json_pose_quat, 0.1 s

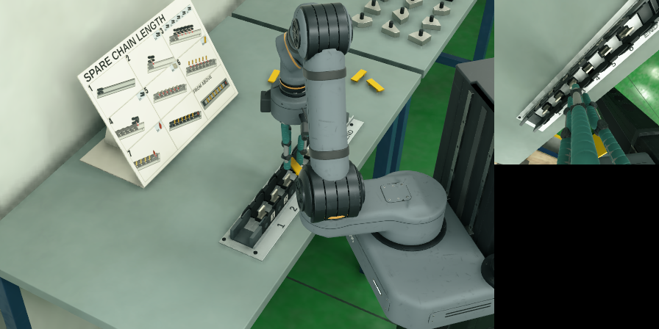R 183 -321 85, 0 -1 -100, -74 -67 1, 21. Base. Camera 639 940 1272, -20 -72 -67, -96 27 0
{"arm": {"position": [0.183, -0.321, 0.085], "rotation": [0.003, 0.915, -0.405, 0.000], "gripper": 0.021}, "base": [0.000, 0.000, 0.000]}

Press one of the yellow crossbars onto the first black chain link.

{"arm": {"position": [0.234, -0.289, 0.078], "rotation": [-0.001, 0.963, -0.269, 0.000], "gripper": 0.012}}
